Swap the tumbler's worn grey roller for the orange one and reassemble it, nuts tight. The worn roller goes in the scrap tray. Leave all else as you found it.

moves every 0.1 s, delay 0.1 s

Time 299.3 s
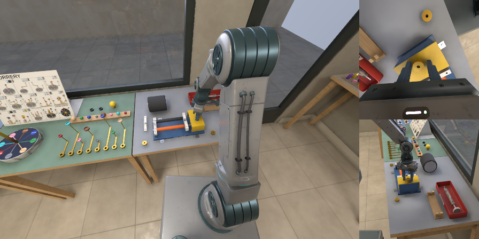C551 R525653378500600500490500401038e531532316

R500500500500442500500e519500503
R500500500499442500500
R500500500499442500500
R500500500500441501500
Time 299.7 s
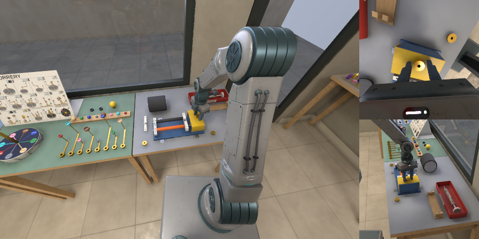C551 R525653378500600500571500429038e538532317

R500500500500441501500
R501500500500442500500
R500500500500442500500
R500500500500442500500
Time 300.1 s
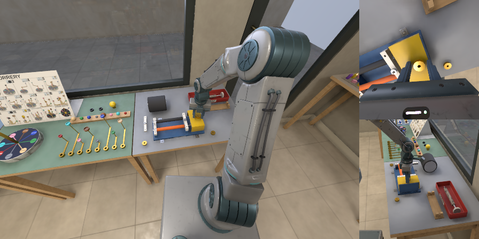C551 R525653378500600500600500510038e545533318

R500500500500442501500
R500500500500442501500e522506503
R500500500500441500500
R500500500500441500500
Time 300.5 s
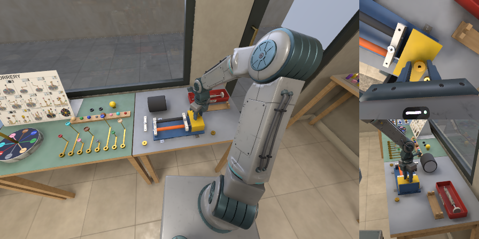C551 R525653378500600500556500583038e554535319

R500500500500442500500
R500500500500442501500
R500500500500442501500e524511504
R500500500501442500500
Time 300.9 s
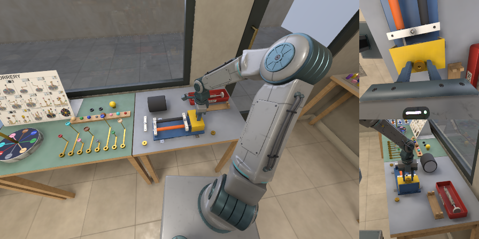C551 R525653378500600500471500596038e563539320

R500500500501442500500
R500500500500446500500
R501501500500466500500
R500500500500488500500
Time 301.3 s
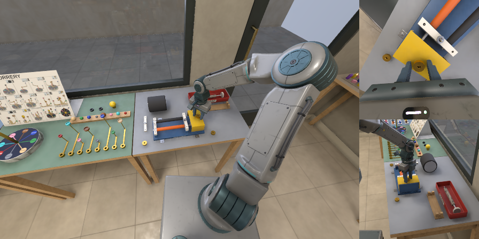C551 R525653378500600500411500545038e571544322

hold
hold
R500501500500524500462
R500500500500547500500
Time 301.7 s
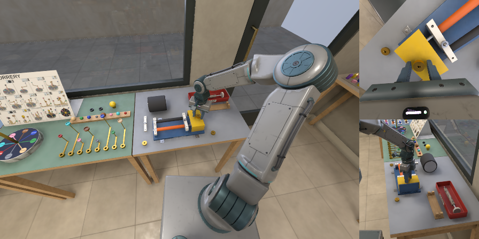C551 R525653378500600500411500545032e569543322

R500500500500555500500e482489496
R500500500500555500500
R500500500500555500500
R500500500500555500500
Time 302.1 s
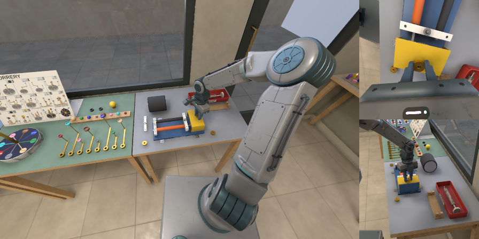C551 R525653378500600500472500596026e561538320

R500500500499555500500
R500500499499556499500
R500500499499556499500
R500500499499555500500
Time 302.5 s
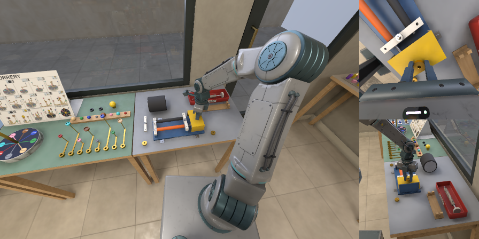C551 R525653378500600500553500585026e552535318

R500500499500555500500
R500500499500555500500e486497498
R500500499499555500500
R500500499499555500500
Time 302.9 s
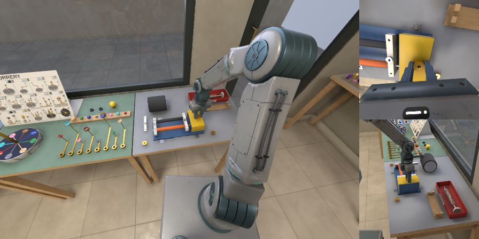C551 R525653378500600500598500518026e545533317

R500500499499555500500
R500500499499554500500
R500500499499546499500
R499500499499537499500
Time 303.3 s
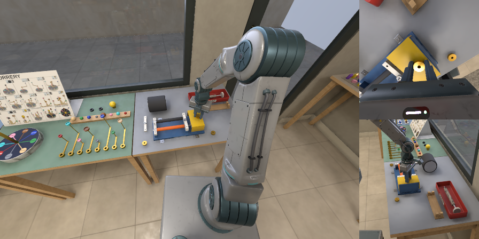C551 R525653378499600500581501441026e538532317

R499500499500533500500
R499500499500532500500
R500500499499532500500
R500500499499532500500
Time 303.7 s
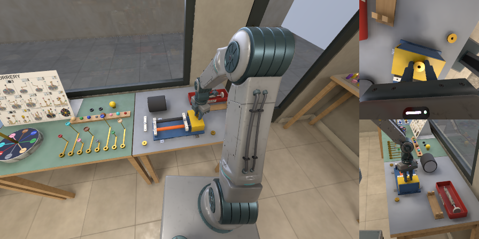C551 R525653378500600500542500409026e534532316

R500500499500531500500
R499500499499531500500
R499500499499532500500
R499500499499532500500e494500500
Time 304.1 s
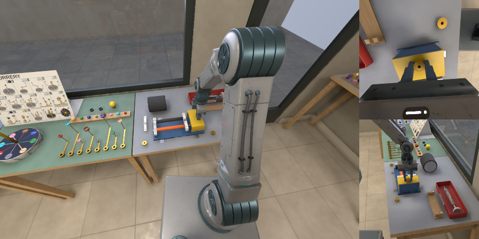C551 R525653378500600500495500400026e530532316

R499500499499532500500
R500500499499532500500
R500499500499533500500
R500499500500532500500
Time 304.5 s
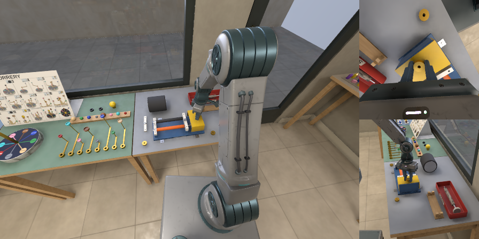C551 R525653378500600500450500414026e527532316

R500500500500489500500
hold
hold
hold
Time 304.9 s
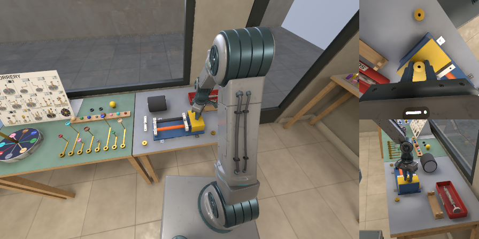C551 R525653378500600500451500413026e527532316

hold
R500500500500498500516
hold
hold
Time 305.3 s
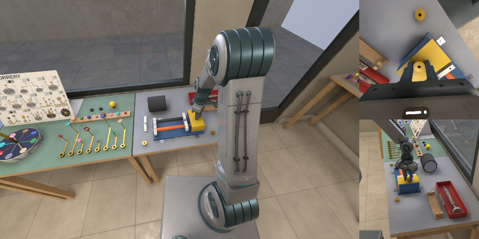C551 R525653378500600500452500412042e527532316

hold
hold
hold
R500497500
R500494500
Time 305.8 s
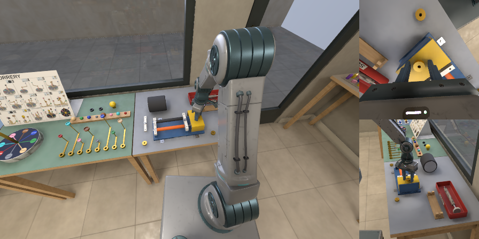C551 R525653378500600500453500412042e527532316

R500490500
R501487499500498500500
R504483497500486500500
R508481494500473500500
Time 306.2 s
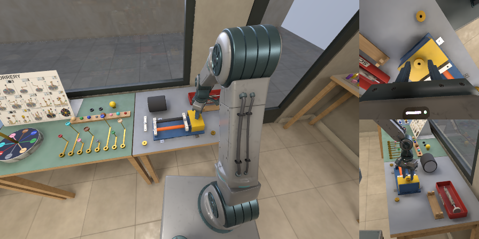C551 R526647377500600500461500408042e529530312

R516484489500460500500
R522490484500451500500
R526497482500447500500
R526504482500447500500
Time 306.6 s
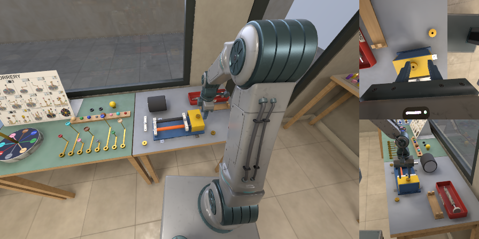C551 R535642371500600501528501404042e536526305

R524511483500447500500
R522515484500446500500
R520520487500446500500
R517524489500446500500
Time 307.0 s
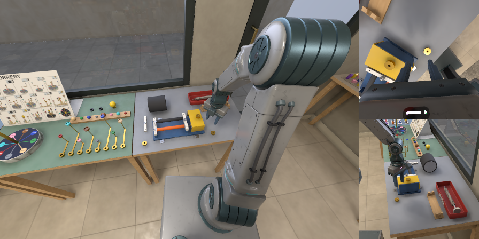C551 R545649364500600501589501454042e543526304

R513528491500446500500
R509529493500448499500
R505527497500456499500e519512517
R502522499500466500500
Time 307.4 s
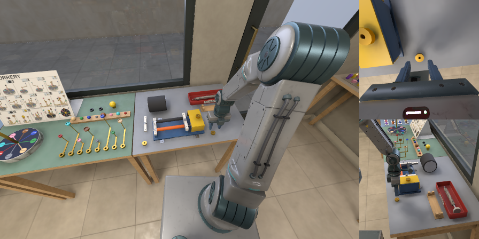C551 R549661361500600500596500528042e551530311

R501516500500481500500
R500510500500494500500
R499505499
hold
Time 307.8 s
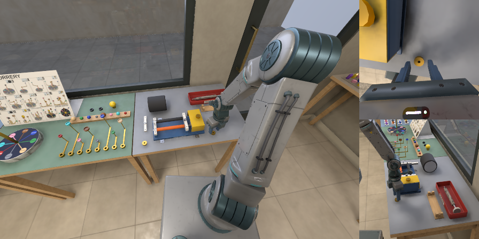C551 R549666361500600500590500544042e554533315

hold
hold
R500506500
R501512500
R500512500
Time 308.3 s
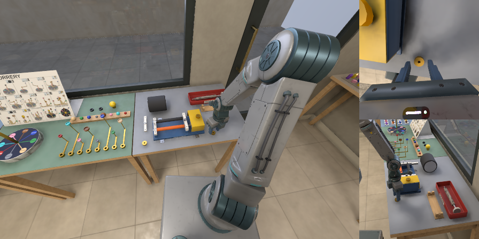C551 R549668361500600500590500543042e554534317

R500508500
R500504500
hold
R500500500
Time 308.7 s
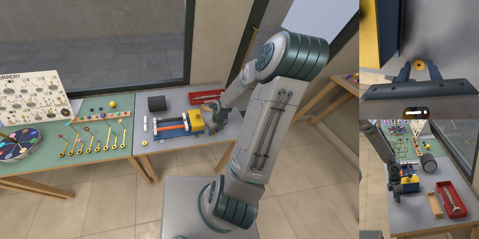C551 R549671361500600500590500543042e554535319

hold
R500500500500500500460
R500500500500500500460
R500500500500500500472
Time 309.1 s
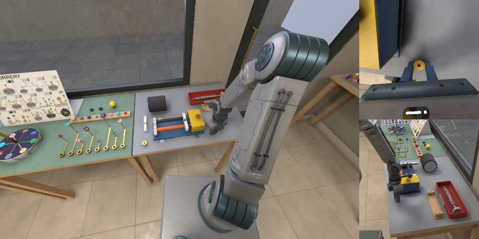C551 R549671361500600500590500543028e554535319

hold
R500499500500498500500
R500494500500487500500
R500487500500473500500
R498476500500460500500
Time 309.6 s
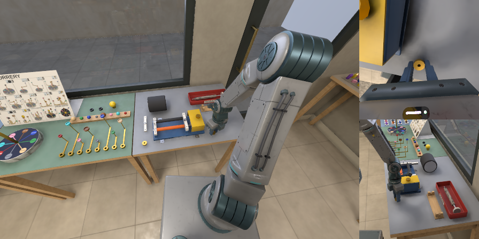C551 R549668361500600500579500561028e556534316

R495466502500451500500
R488459504500447500500
R479457507500447500500
R469463510500447500500
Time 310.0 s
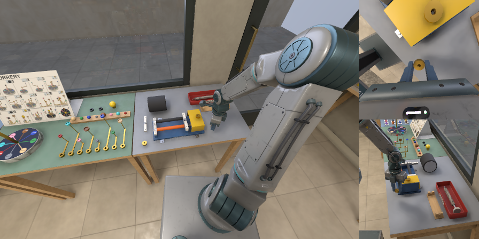C551 R543651363501600500515499599028e558528305

R461471512500446501500
R456481514499446501500
R453489515500447500500
R451498516500447500500
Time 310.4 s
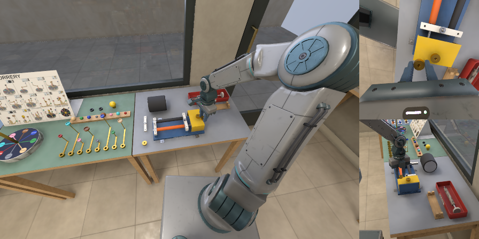C551 R525642369500600500438500579028e558530307

R452505515500448501500
R461512512500456501500
R472516509500466500500
R484514505500481500500
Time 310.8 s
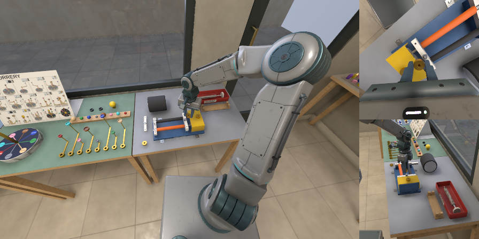C551 R508646374501600500403501523028e559539322

R495510501
R500505499
hold
hold
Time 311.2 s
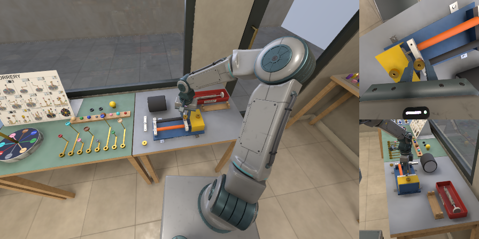C551 R506649375500600500402500518028e558541324

hold
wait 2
R501501500
R501502500
R500503500
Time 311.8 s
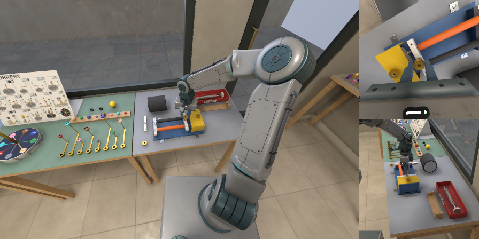C551 R507650375500600500402500518028e558541324

R500504500
R500504500
R501503500501504500500
R501502500501524500500
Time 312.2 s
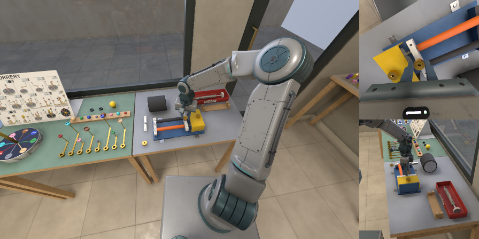C551 R506651375500600500402500520028e558541325

R501502500500547500500
R501502500500558500500e482491494
R501502500500560500500
R501501500500560500500
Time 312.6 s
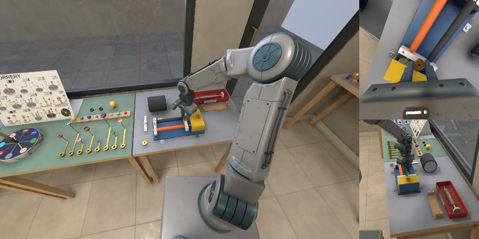C551 R506651375500600500445499583028e551537322

R501501500500560500500
R501501500500560500500
R501501500499560499500
R501501500499560499500
